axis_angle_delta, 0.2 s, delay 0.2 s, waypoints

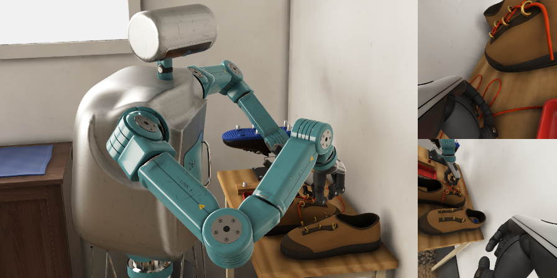R 477 -100 239, 0 0 -100, 51 86 0, 4, tips 18 33 107, 18 61 108, 6 43 74. L 406 399 1, 0 0 -100, -96 27 0, 0, tips 17 -39 107, 19 -51 108, 6 -44 68. Base. Camera 469 -1337 817, -20 92 -32, 98 21 -2

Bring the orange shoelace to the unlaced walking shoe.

right position: 0.0 0.1 0.0; rotation: 0.43 -0.84 -0.34 0.1; gripper: 0.5; thumb: 0.0 0.0 0.0; index: -0.1 -0.1 0.0; middle: 0.0 0.0 0.0
left position: 0.7 1.6 -0.4; rotation: 0.00 0.00 1.00 4.5; gripper: 0.0; thumb: 0.1 -0.5 -0.3; index: 0.1 0.5 -0.3; middle: 0.0 0.0 -0.3
base: 0.0 0.1 0.0
